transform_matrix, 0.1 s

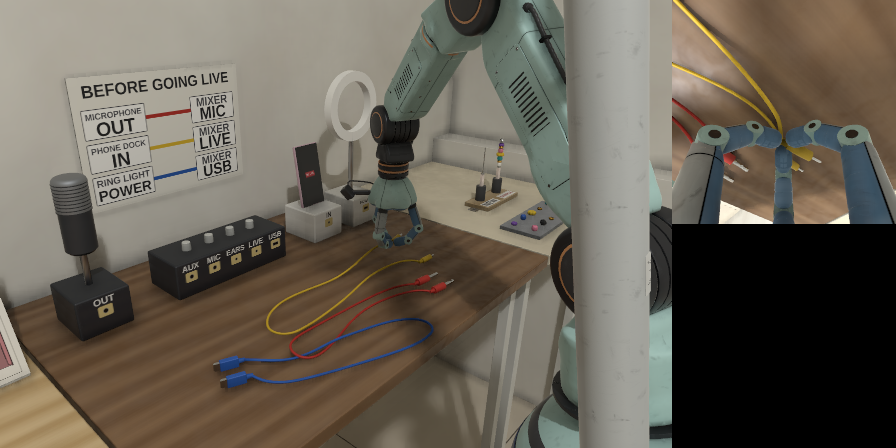R 430 -191 38, -2 0 -100, 16 -99 0, 8, tips 0 -12 131, 10 5 132, -11 6 132. Base. Camera -166 620 493, 63 -68 -38, -73 -68 0
matrix: 0.987 0.162 -0.018 0.430 0.162 -0.987 0.000 -0.191 -0.018 -0.003 -1.000 0.038; gripper: 0.008; thumb: 0.000 -0.012 0.131; index: 0.010 0.005 0.132; middle: -0.011 0.006 0.132
base: 0.000 0.000 0.000

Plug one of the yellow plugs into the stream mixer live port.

matrix: 0.924 0.383 -0.013 0.441 0.383 -0.924 0.010 -0.152 -0.009 -0.014 -1.000 0.043; gripper: 0.000; thumb: 0.000 -0.006 0.127; index: 0.001 0.000 0.125; middle: -0.001 0.001 0.125
